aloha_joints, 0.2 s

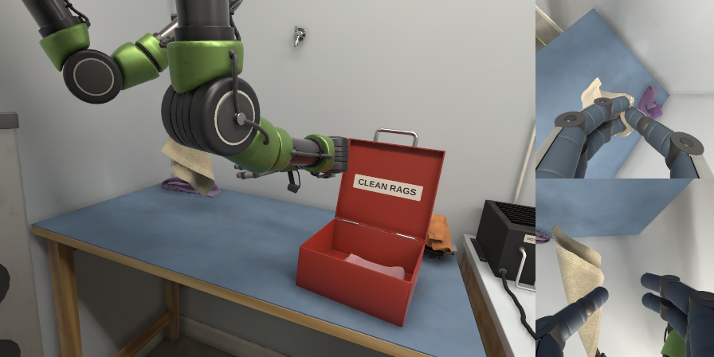R joints 18 0 82 78 -77 163, 460 -111 210, -20 93 -31, -98 -21 0, 34, tips 0 -26 145, 12 25 146, -12 25 146. L joints -35 21 112 -71 -107 -152, 512 116 440, 4 50 -87, 74 57 36, 0, tips 0 7 145, 12 -4 147, -12 -3 147. Torso joints 798. Base. Camera -257 -481 397, 89 38 -25, 41 -91 7
[-0.606, 0.371, 1.949, -1.239, -1.874, -2.656, 0.00, 0.000, 0.007, 0.145, 0.012, -0.004, 0.147, -0.012, -0.003, 0.147, 0.307, -0.002, 1.432, 1.359, -1.342, 2.845, 0.27, 0.000, -0.026, 0.145, 0.012, 0.025, 0.146, -0.012, 0.025, 0.146, 0.798, 0.000, 0.000, 0.000]

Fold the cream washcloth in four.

[-0.599, 0.395, 1.849, -1.345, -1.884, -2.678, 0.00, 0.000, -0.018, 0.130, 0.012, 0.016, 0.136, -0.012, 0.018, 0.135, 0.308, -0.002, 1.432, 1.359, -1.342, 2.845, 0.27, 0.000, -0.026, 0.145, 0.012, 0.026, 0.146, -0.012, 0.025, 0.146, 0.798, 0.000, 0.000, 0.000]
